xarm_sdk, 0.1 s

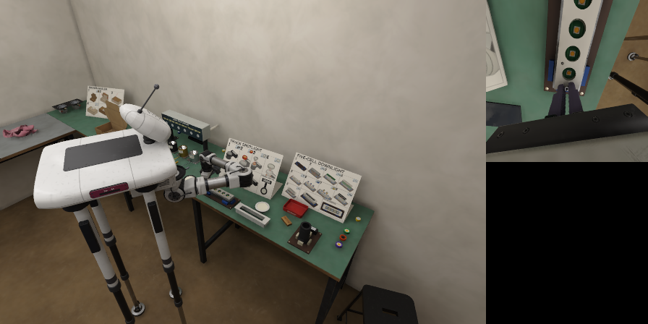R 493 271 61, 0 0 -100, -63 -78 0, 8. Base. Camera 99 -1138 1247, 34 75 -57, 91 -42 0
arm.set_servo_cartesian([493.1, 271.4, 60.6, -180.0, 0.1, -39.1])
arm.set_gripper_position(61)
base.move(0.0, 0.0, 0.0)

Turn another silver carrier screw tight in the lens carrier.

arm.set_servo_cartesian([493.8, 269.9, 60.6, -180.0, 0.1, -67.1])
arm.set_gripper_position(0)
base.move(0.0, 0.1, 0.0)
